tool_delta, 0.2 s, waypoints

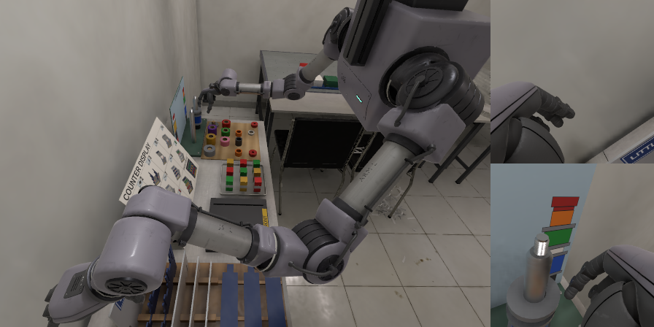R -170 681 1162, -25 94 -23, -64 2 77, 37, tips 15 10 125, 23 79 126, 5 45 63, -12 42 56, -28 40 52. L -218 486 159, 0 100 2, 100 0 2, 96, tips 15 12 123, 26 -105 124, 5 -106 125, -16 -106 122, -40 -102 103. Base. Camera 1633, 5 68 74, 100 -7 0

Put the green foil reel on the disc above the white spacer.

R470459513500500500507t500496500i501507500m500500506r500498506l500499504 L500500500500500500500 B500500500
